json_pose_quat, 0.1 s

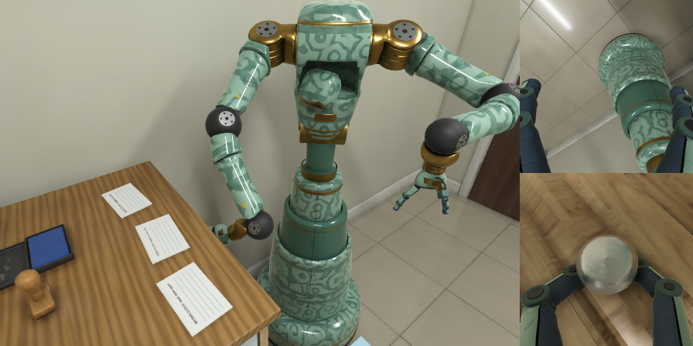R 397 -299 36, 1 -90 -44, 40 41 -82, 9, tips 0 -11 95, 0 9 95. L 356 202 164, 0 0 -100, 0 -100 0, 83, tips 0 50 96, 0 -49 97. Camera 921 -54 590, -83 -14 -53, -15 99 -2
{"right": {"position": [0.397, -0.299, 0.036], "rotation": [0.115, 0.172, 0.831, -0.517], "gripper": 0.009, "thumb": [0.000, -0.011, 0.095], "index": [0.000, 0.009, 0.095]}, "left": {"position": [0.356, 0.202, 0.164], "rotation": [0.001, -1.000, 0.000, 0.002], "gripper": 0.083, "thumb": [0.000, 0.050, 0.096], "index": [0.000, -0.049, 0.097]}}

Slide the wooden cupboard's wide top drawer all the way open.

{"right": {"position": [0.370, -0.272, 0.034], "rotation": [0.111, 0.182, 0.834, -0.509], "gripper": 0.000, "thumb": [0.000, 0.003, 0.089], "index": [0.000, -0.014, 0.081]}, "left": {"position": [0.355, 0.202, 0.164]}}
